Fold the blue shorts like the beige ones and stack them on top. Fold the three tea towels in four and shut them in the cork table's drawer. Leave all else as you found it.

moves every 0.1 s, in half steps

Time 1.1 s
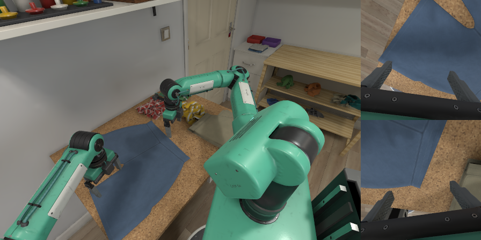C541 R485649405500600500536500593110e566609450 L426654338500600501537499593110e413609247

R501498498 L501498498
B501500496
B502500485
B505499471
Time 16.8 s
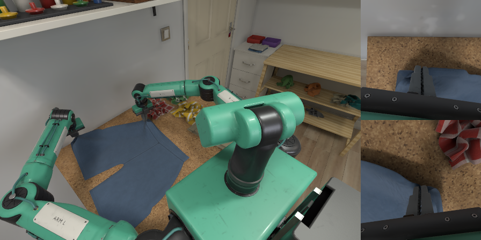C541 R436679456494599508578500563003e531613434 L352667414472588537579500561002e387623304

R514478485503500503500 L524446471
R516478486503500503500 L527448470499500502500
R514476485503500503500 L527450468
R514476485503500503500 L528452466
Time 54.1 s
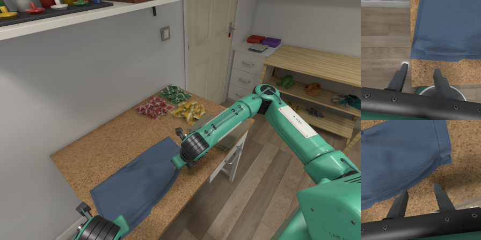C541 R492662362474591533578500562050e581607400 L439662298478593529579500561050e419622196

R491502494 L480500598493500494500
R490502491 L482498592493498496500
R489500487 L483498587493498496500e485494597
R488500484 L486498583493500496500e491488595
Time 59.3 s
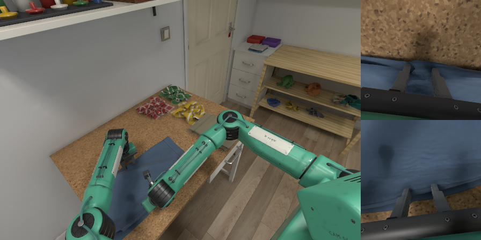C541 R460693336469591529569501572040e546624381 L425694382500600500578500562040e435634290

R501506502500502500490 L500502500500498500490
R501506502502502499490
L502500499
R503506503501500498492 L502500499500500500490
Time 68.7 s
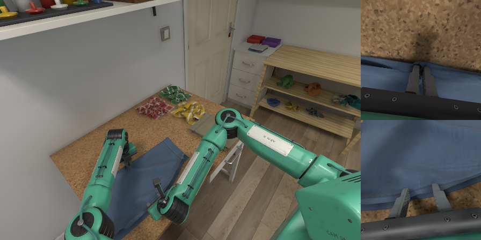C541 R462689335453575546570500572045e544620380 L425694382500600500578500563007e435633290

R508488494484500483500
R508498492480500480500
R510504492479500478500
R510504492479500478500
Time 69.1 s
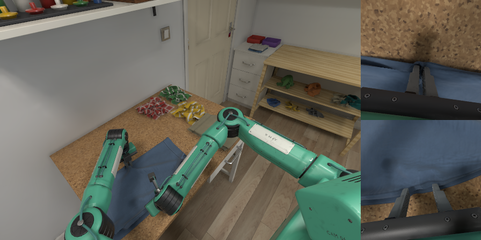C541 R464688334465587534570500572045e546621381 L425694382500600500578500563007e435633290

R510504492479500478500
R510504492478500480500e505510505
R508502494478500480500
R508502494480500480500
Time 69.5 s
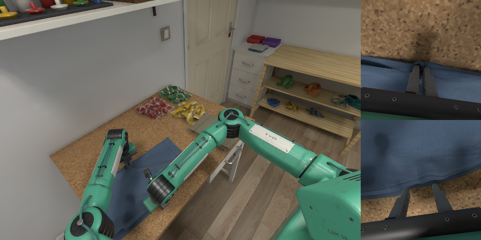C541 R465689332479596520570501572045e547623382 L425694382500600500578500563007e435633290

R508506494482500481500
R505506495486500484500
R501508498487500486500
R500512500487500488500
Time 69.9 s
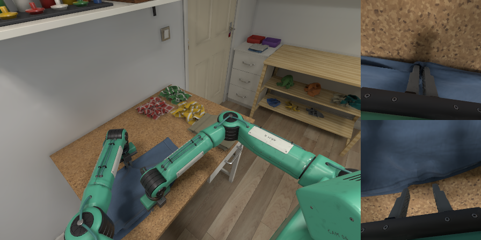C541 R466691331492599508570500572045e546626382 L425694382500600500578500563007e435633290

R501516502487500488500
R501514502489500489500
R500508500494500492500
hold
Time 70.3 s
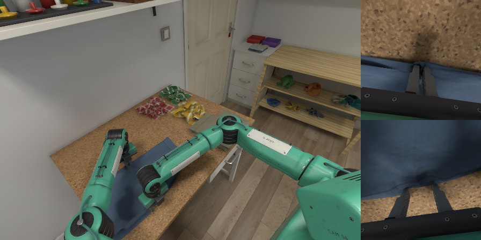C541 R466694332500600500570500572045e545630381 L425694382500600500578500563007e435633290

hold
hold
R497498505
R491498510
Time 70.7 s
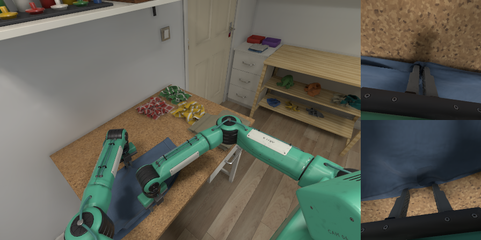C541 R465694332500600500570500572045e545630381 L425694382500600500578500563007e435633290

R492498508
R495498505
R499500502
R502502501
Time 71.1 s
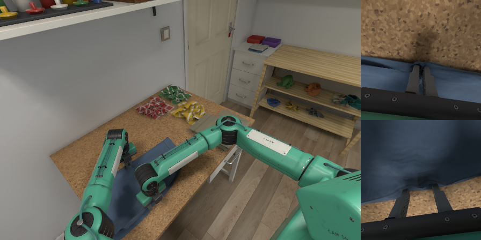C541 R464694333500600500570500572045e545630380 L425694382500600500578500563007e435633290

R502504501
R502506501
R502506501
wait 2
R502506501500500500490
R502506501500500500490
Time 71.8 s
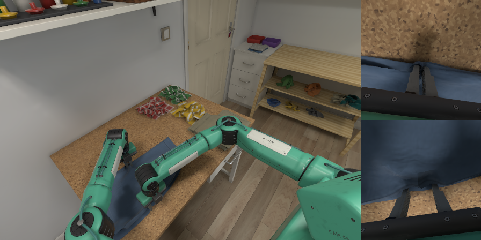C541 R464694333499600500570500572036e545631380 L425694382500600500578500563007e435633290

hold
hold
R502506501501500498493
hold
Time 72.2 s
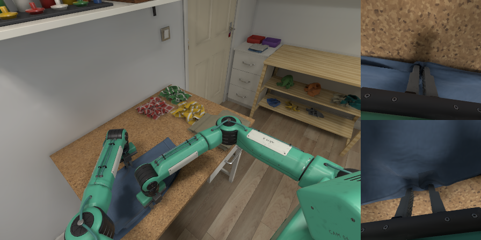C541 R464694333500600500570500572029e545631380 L425694382500600500578500563007e435633290

R502506501500500500500
hold
R502506501500500500492
hold
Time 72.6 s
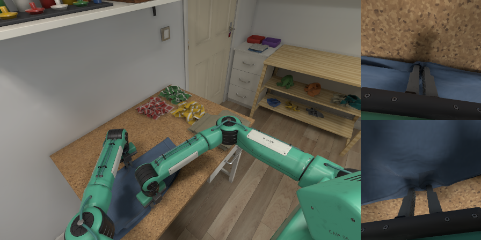C541 R464694333499600500570500572022e545631380 L425694382500600500578500563007e435633290

hold
hold
R502506501500500500491
hold
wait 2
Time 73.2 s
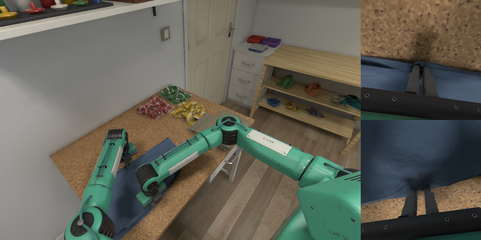C541 R464694333499600500570500572014e545631380 L425694382500600500578500563007e435633290

R502506501501500498493
R502506501501500498493
hold
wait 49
R502504499 L501498498
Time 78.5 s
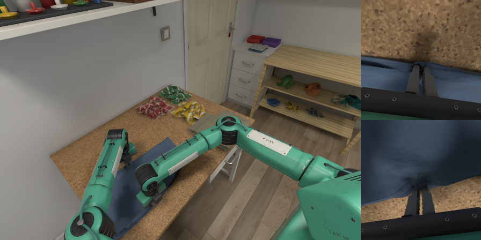C541 R464694334500600501570500572006e545630380 L425694382500600500578500563007e435633290

R502496499e500490500 L501490498
R502484501e500478500 L501478498e503482505
R502470499500500500495e500472500 L502464499e505470503
R503456497e500464500 L502454499502500501495e505462505
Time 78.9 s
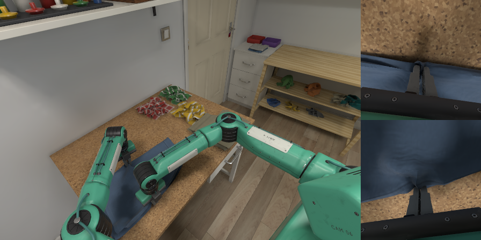C541 R464689334500600501570500572002e545626380 L425689382500600500578500563005e434629289

R503446497e500456500 L502446499e505456505
R502444499e500452500 L502444499e506454508
R502448499e500454500 L504446501e506454508
R502454501e500458500 L504452501e506456508
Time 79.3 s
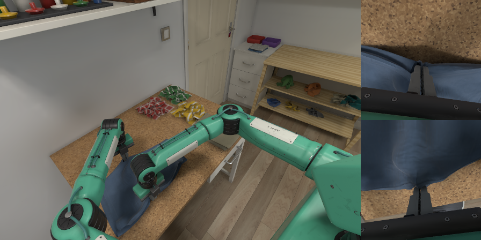C541 R464678333500600501570500572002e545616380 L425678382500600500578500563003e434618289

R502456499e500460500 L502456499e506460508
R502454499e500460500 L502454499e506460508
R502454499e500458500 L502454499e506458508
R502456499e500458500 L502454499e506456508
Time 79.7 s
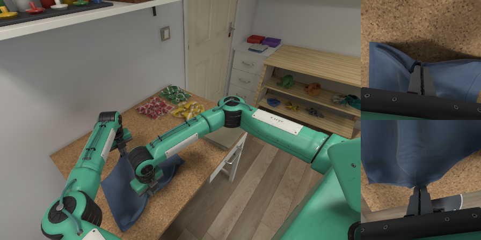C541 R464669334500600501570500572002e545606380 L425668382500600500578500563003e434609289

R502452499e500456500 L502452499e506456508
R502452499e500456500 L502452499e506456508
R502452499e500456500 L502450499e506456508
R504452499e500458500 L504450499e506458508
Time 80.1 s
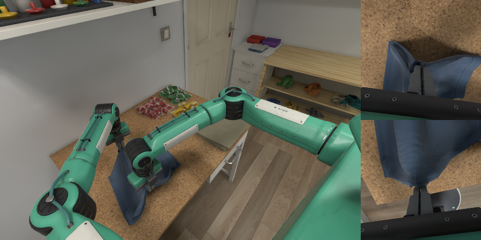C541 R464660333500600501570500572002e545596380 L425660382500600500578500563003e434599289

R504450501e500458500 L504450499e508456508
R502452501e500458500 L502454499e508456510
R502454499e500456500 L502452499e508456510
R502458499e500458500 L502456499e508458508
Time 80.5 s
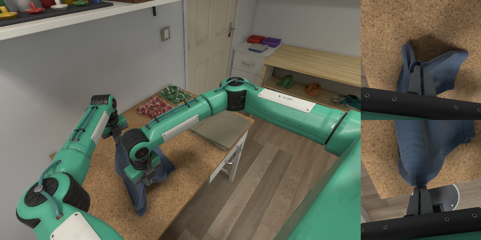C541 R464649334500600501570500572002e545586380 L425649382500600500578500563003e434589289

R502464499e500462500 L502464499e508462508
R502476499e500476500 L502474499e508478510
R502486499e500490500 Le506490508
hold
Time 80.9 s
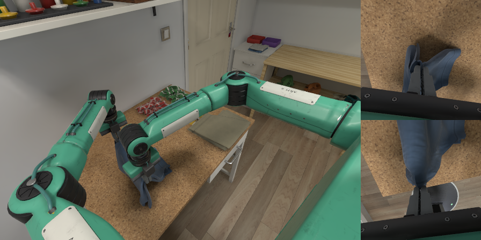C541 R464645333500600501570500572002e545580380 L425645382500600500578500563003e434583289

L502494499
hold
R504496499
hold
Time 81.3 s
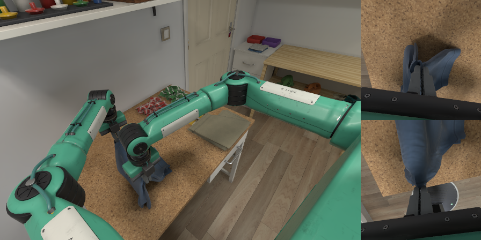C541 R464645333500600501570500572002e545580380 L425645382500600500578500563003e434583289

hold
hold
hold
hold
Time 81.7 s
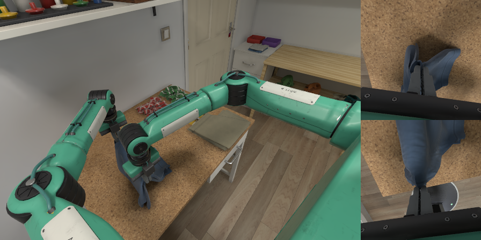C541 R464645334500600501570500572002e545580380 L425645382500600500578500563003e434583289

hold
hold
hold
hold
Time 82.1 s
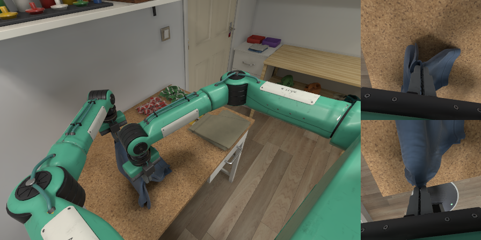C541 R464645334500600501570500572002e545580380 L425645382500600500578500563003e434583289

hold
hold
hold
hold
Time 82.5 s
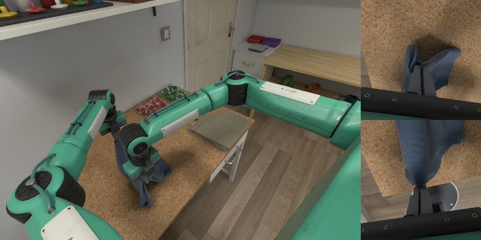C541 R464645334500600501570500572002e545580380 L425645382500600500578500563003e434583289

hold
hold
hold
R502472499 L504472499
R502448499 L504446499
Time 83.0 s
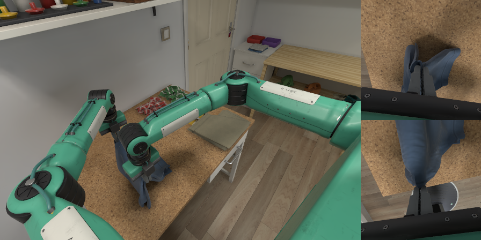C541 R464643334500600500570500572002e545579380 L425643382500600500578500563003e434582289

R504438499 L502434499
R504440499 L503442497
R504444499 L502446499
R504450501500498500500e502472501 L504450499e508490510
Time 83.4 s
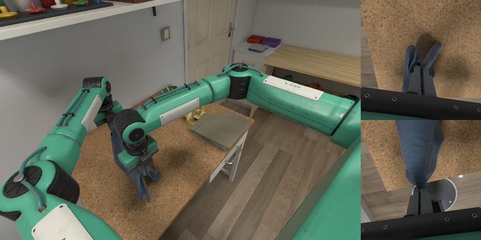C541 R464631333500600500570500572002e545574381 L425631382500600500578500563003e433577289

R509452506500490500500 L502450501500492500500
R515452514500482500500 L502452499500482500500
R524454525500478500500 L502452499500476500500
R534454536500476500500 L502452501500476500500
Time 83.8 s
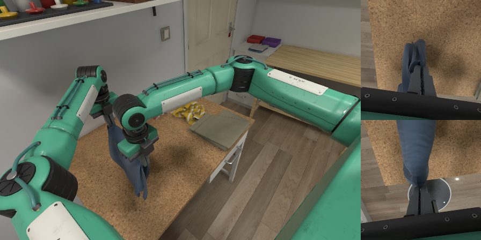C541 R466621337500600500561500579002e548568383 L424621382500600501570499571003e434574289

R540458544500476500500e522492518 L500456500498476501500e511464513
R541462548500478500500e544482530 L500462500499478502500e509464513
R542472546500478500500 L498470499500476500500
R538478545500476500500 L501478498500476500500
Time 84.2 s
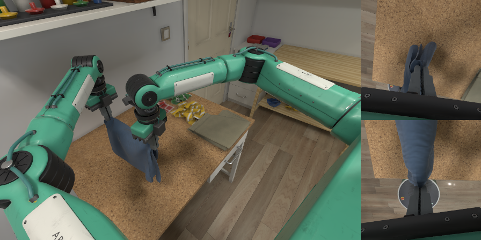C541 R473614346499600500549500587002e557564390 L424614382500600500559500581003e434567290

R533488540500476500500 L503486497500476500500
R531492539500476500500 L502490499500476500500
R529494539501476498500 L505494497500476500500
R527494538501474498500 L507494498499476502500
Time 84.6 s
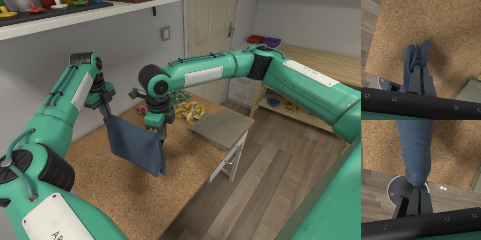C541 R480612355499600500532500595002e566565395 L424612382500600500543500590003e435567290

R527494538500474500500 L507494496499474502500
R527494540500476500500 L509494496500474500500
R524494542500476500500e533500515 L511494497500476500500
R522496541500476500500e528496512 L511494497500476500500
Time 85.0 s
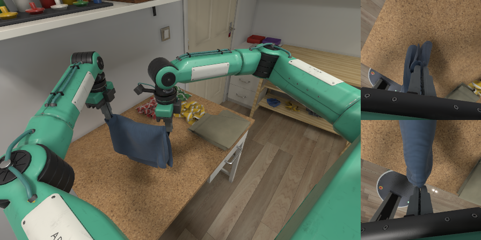C541 R485611365500600500511500599002e573565398 L425611382500600500524500597003e434567290

R522496543500476500500 L514494495500476500500
R522496543500474500500 L516494496500474500500
R520494542502474501500 L516494496501474502500
R519496544502476501500 L518496494499476502500e503496503
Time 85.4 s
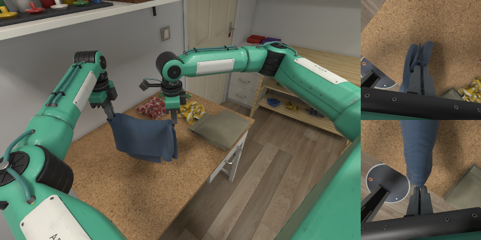C541 R489611373500600500495500600002e579565401 L428610382500600500507500600003e434567289

R517496544500476500500 L520496495500476500500e503494503
R517496546500476500500 L520494495500476500500
R514496547500476500500 L522496495500476500500
R514496547502476501500 L522496493500474500500
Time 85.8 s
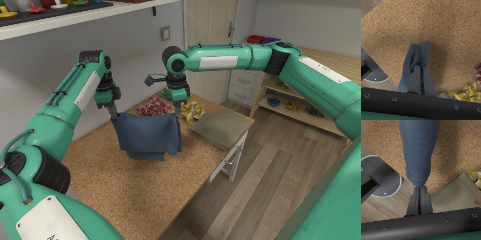C541 R493611385500600500475500597002e585566402 L432610381500600500487500599003e433566288

R514496547502474501500 L524496494500474500500
R514496547500474500500 L524496494500476500500
R514496547500476500500 L527496493500476500500
R512496549500476500500 L527496493500474500500
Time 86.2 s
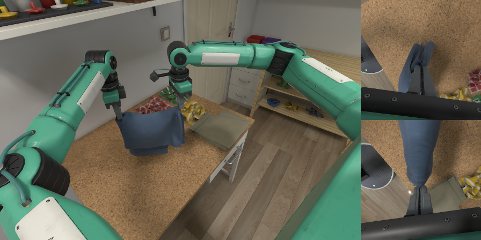C541 R495610394499600500459500591002e589567404 L436610380500600500471500596003e433567288

R510496548502476501500 L529496493499474502500
R508498550502476501500 L529496493499476502500
R508498550500476500500e500496500 L531496494500476500500
R508496550500474500500 L531496492500476500500
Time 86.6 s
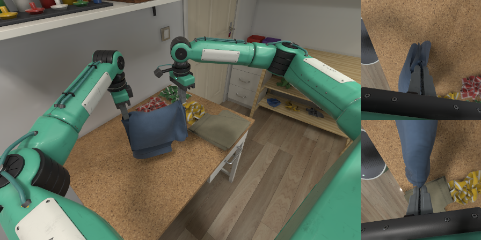C541 R497611407500600499441500581002e591567404 L443610379499600500452500588003e433567288

R507496552502474501500 L533496492500476500500
R506498547502478501500 L531498492500476500500
R505498528500486500500 L520498495500484500500
L507496496
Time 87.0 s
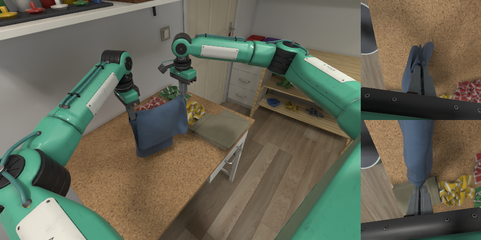C541 R498610416499600500430500571002e591566404 L449610378499600500439500579003e433568288

R501496498
R501496496
hold
hold
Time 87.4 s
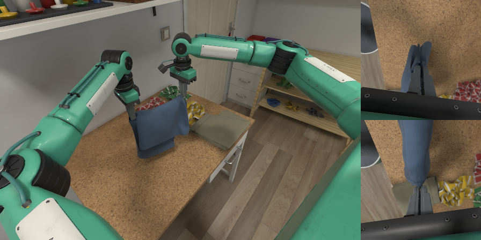C541 R498610417499600499429500571002e591566404 L449610378499600500438500579003e433567288

R501498496 L499498496
R502496494
R502496494
L501496496
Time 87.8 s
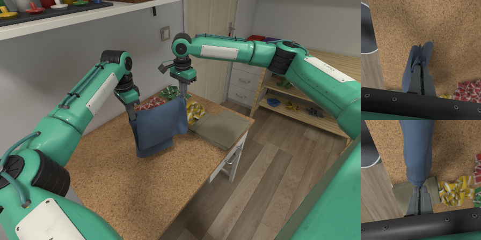C541 R498610416499600499429500571002e591566404 L449610378499600500439500579003e433568288

L501496496
hold
hold
B500496501
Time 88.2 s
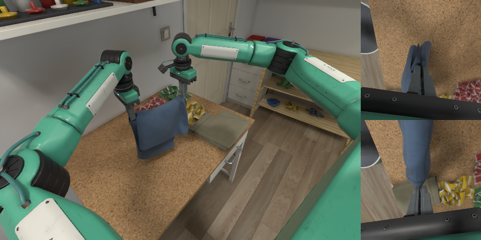C541 R498610416499600499429500571002e591566404 L449610378499600500439500579003e433568288

B500488503
B501479505
B501471506
B501463507
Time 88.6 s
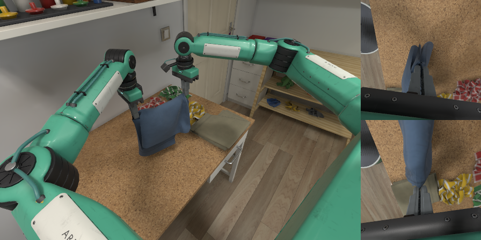C541 R502610420500600500428500570002e595566410 L453610381500600500438500578003e438568291

B501455509
B502449511
B502444512
B502439513
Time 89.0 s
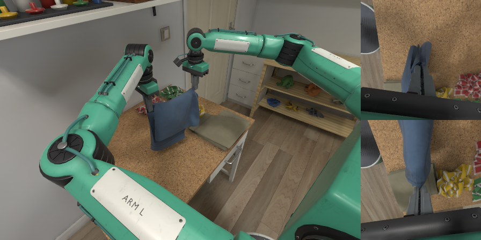C541 R511610430500600500427500568002e607566424 L464609390499600500435500576003e454568301

B502434514
B503431514
B503430514
B503429515
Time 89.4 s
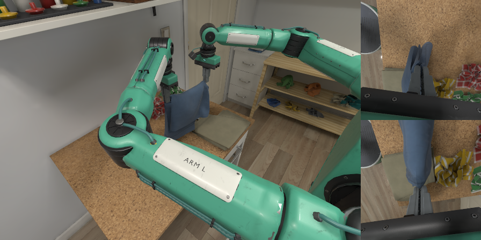C541 R528610448499600499423500564002e622566444 L482609406499600500432500573003e474568315

B502429515
B502431515
B502434514
B503437513
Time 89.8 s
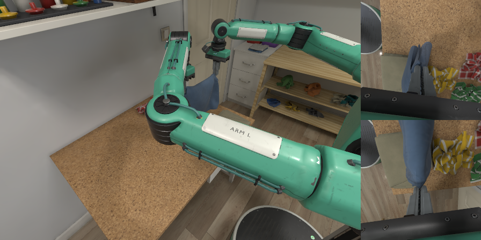C541 R542610466499600499421500561002e636566466 L499609421499600500429500570003e494568329

B502441512
B502446511
B502453510
B501460509
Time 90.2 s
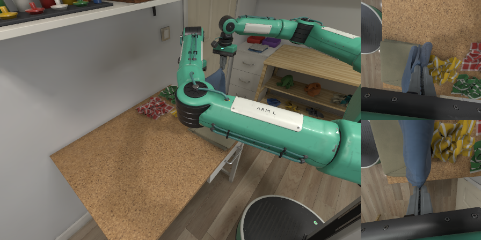C541 R553610480499600499419500558002e646566483 L511609435499600499426500568003e509568342

B501468507
B501476505
B500484503
B500492502
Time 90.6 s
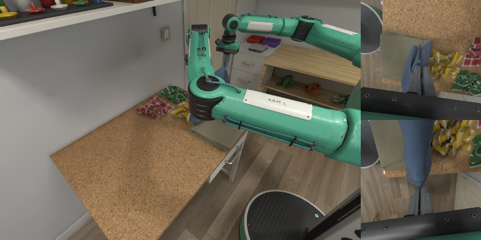C541 R558610487499600499418500557002e651566491 L516610440499600499425500567003e516568348

hold
hold
hold
hold
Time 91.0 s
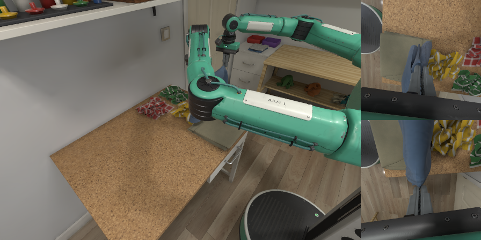C541 R557610486500600499418500557002e651566492 L516610440500600500425500566003e517568348

hold
hold
hold
hold
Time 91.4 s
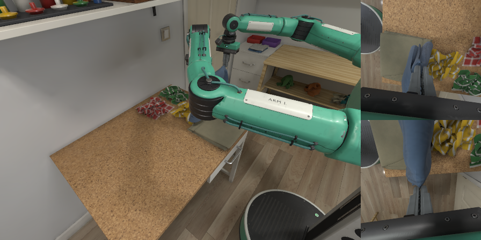C541 R558610487500600499418500557002e651566492 L516610440499600500425500566003e517568348

hold
hold
hold
hold
